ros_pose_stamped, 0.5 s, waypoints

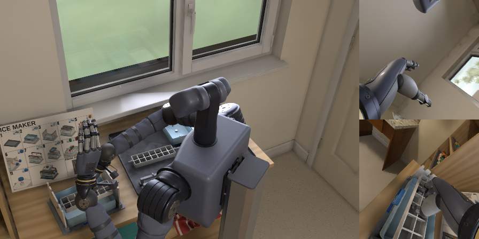R 516 85 107, 2 1 -100, 44 90 1, 16, tips 15 26 124, 16 68 125, 6 45 63, -10 43 56, -22 42 51. L 392 168 589, 73 -49 47, 56 4 -83, 96, tips 15 12 123, 21 -106 124, 4 -106 125, -13 -107 122, -28 -104 102. Base. Camera -403 930 1532, 39 -66 -64, -85 -53 3
right_pose: {position: {x: 0.5160, y: 0.0846, z: 0.1070}, orientation: {x: 0.226, y: 0.974, z: 0.005, w: 0.010}}
right_gripper: {position: 0.0157}
right_thumb: {thumb_x: 0.0154, thumb_y: 0.0257, thumb_z: 0.1240}
right_index: {index_x: 0.0157, index_y: 0.0683, index_z: 0.1253}
right_middle: {middle_x: 0.0063, middle_y: 0.0445, middle_z: 0.0629}
right_ring: {ring_x: -0.0101, ring_y: 0.0430, ring_z: 0.0559}
right_little: {little_x: -0.0220, little_y: 0.0420, little_z: 0.0511}
left_pose: {position: {x: 0.3924, y: 0.1678, z: 0.5888}, orientation: {x: -0.160, y: 0.490, z: -0.675, w: 0.527}}
left_gripper: {position: 0.0960}
left_thumb: {thumb_x: 0.0151, thumb_y: 0.0120, thumb_z: 0.1231}
left_index: {index_x: 0.0211, index_y: -0.1057, index_z: 0.1242}
left_middle: {middle_x: 0.0040, middle_y: -0.1062, middle_z: 0.1253}
left_ring: {ring_x: -0.0125, ring_y: -0.1069, ring_z: 0.1216}
left_little: {little_x: -0.0281, little_y: -0.1044, little_z: 0.1022}
base: {forward: 0.0000, left: 0.0000, turn_left: 0.000}

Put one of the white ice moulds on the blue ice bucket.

right_pose: {position: {x: 0.5157, y: 0.0849, z: 0.1068}, orientation: {x: 0.226, y: 0.974, z: 0.006, w: 0.010}}
right_gripper: {position: 0.0242}
right_thumb: {thumb_x: 0.0151, thumb_y: 0.0208, thumb_z: 0.1241}
right_index: {index_x: 0.0153, index_y: 0.0732, index_z: 0.1254}
right_middle: {middle_x: 0.0063, middle_y: 0.0446, middle_z: 0.0628}
right_ring: {ring_x: -0.0102, ring_y: 0.0433, ring_z: 0.0557}
right_little: {little_x: -0.0216, little_y: 0.0420, little_z: 0.0513}
left_pose: {position: {x: 0.3925, y: 0.1678, z: 0.5889}, orientation: {x: -0.160, y: 0.490, z: -0.675, w: 0.527}}
base: {forward: -0.0001, left: 0.0000, turn_left: 0.000}
